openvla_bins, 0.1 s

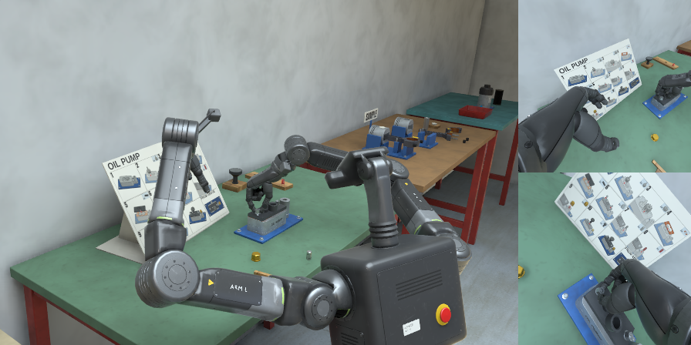R -2 112 1592, -4 95 32, -98 -10 16, 0, tips 13 38 123, 16 59 124, 6 43 71, -10 40 63, -21 40 56. L -157 25 1281, 34 73 60, 66 27 -70, 70, tips 15 -4 125, 24 -89 126, 6 -89 126, -10 -40 66, -22 -39 60. Base. Camera 714, 5 -94 -33

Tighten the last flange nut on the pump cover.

128 128 128 126 163 141 1 128 128 128 128 128 128 128 128 127 128 128 128 128 128 127 128 128 128 128 128 128 187 128 128 128 128 128 128 128 128 128 128 128 128 128 128 128 128 128 128
